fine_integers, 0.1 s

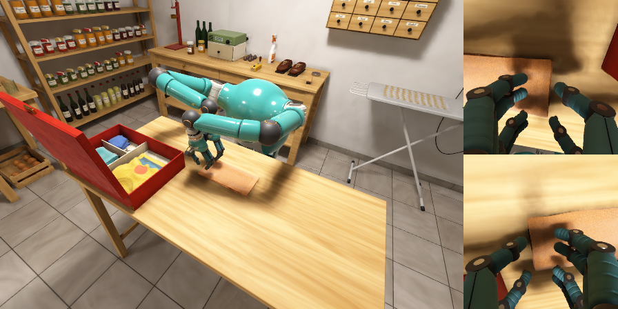R 409 -35 52, 8 12 -99, 0 99 12, 37, tips 0 -27 145, 12 26 146, -12 26 147. L 483 -36 51, -9 13 -99, -1 -99 -13, 37, tips 0 27 145, 12 -26 146, -12 -26 147. Base. Camera 1073 424 714, -69 -37 -63, -51 86 5
40933,-3536,5172,48,30523,1800,3675,0,-2750,14528,1152,2634,14631,-1151,2635,14686,48321,-3617,5118,-30127,52,1392,3663,0,2743,14542,1152,-2611,14632,-1151,-2649,14654,0,0,0

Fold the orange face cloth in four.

40934,-3536,4972,24,30522,1801,3684,0,-2770,14546,1152,2715,14624,-1151,2628,14692,48403,-3677,4918,-30140,27,1387,3644,0,2720,14538,1152,-2639,14657,-1152,-2660,14648,0,-13,-1
